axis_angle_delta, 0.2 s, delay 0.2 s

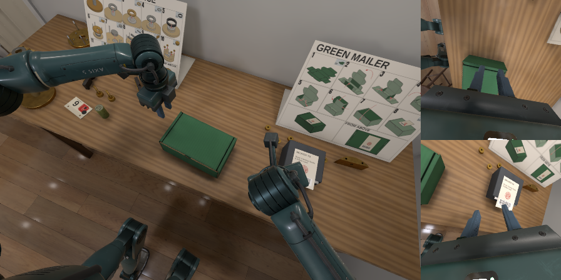R 522 -265 166, 50 -20 -84, 53 -70 48, 47. L 563 115 141, -1 0 -100, 100 -1 -1, 28. Base. Camera 315 -157 648, 39 17 -90, 46 -89 3

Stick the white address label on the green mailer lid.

right position: -0.6 -5.1 -1.3; rotation: -0.44 -0.47 0.77 28.9
left position: 0.6 0.4 -0.4; rotation: 0.21 -0.98 -0.02 0.4
